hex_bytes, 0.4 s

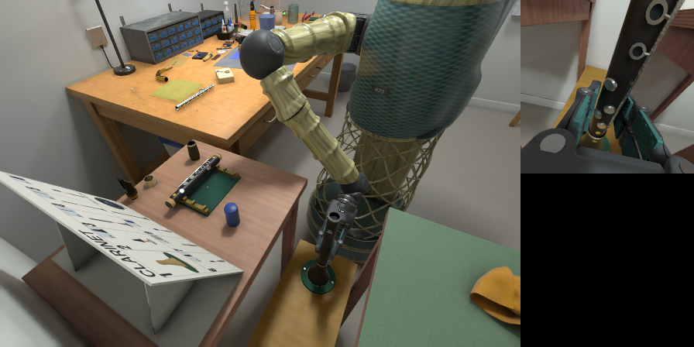R 170 664 364, -50 33 -80, -85 0 53, 31. Base. Camera 1369, -2 69 72, 100 4 0

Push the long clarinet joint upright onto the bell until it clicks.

8347FF7E78147FD7EA98E800800800
